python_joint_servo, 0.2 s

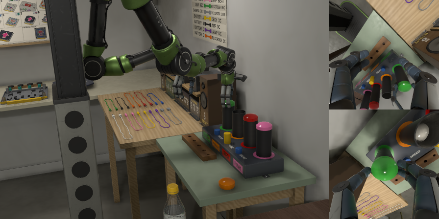R joints -36 28 62 14 -51 158, 566 163 176, 0 0 -100, -59 -81 0, 58, tips 0 -38 145, 12 37 147, -12 37 147. L joints -8 -19 126 -28 -77 -137, 388 228 227, 0 0 -100, 81 59 0, 67, tips 0 43 146, 12 -41 146, -12 -41 146. Torso joints 815. Base. Camera -149 -1471 713, 24 92 -30, 96 -27 -6
right.servo_j([-0.634, 0.481, 1.075, 0.249, -0.893, 2.750])
right.gripper.move(0.058)
right.move_thumb(0.000, -0.038, 0.145)
right.move_index(0.012, 0.037, 0.147)
right.move_middle(-0.012, 0.037, 0.147)
left.servo_j([-0.142, -0.335, 2.193, -0.480, -1.345, -2.383])
left.gripper.move(0.067)
left.move_thumb(0.000, 0.043, 0.146)
left.move_index(0.012, -0.041, 0.146)
left.move_middle(-0.012, -0.041, 0.146)
torso.move(0.815)
base.move(0.000, 0.000, 0.000)

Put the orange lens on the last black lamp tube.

right.gripper.move(0.067)
right.move_thumb(0.000, -0.042, 0.145)
right.move_index(0.012, 0.041, 0.147)
right.move_middle(-0.012, 0.042, 0.147)
left.move_index(0.012, -0.042, 0.146)
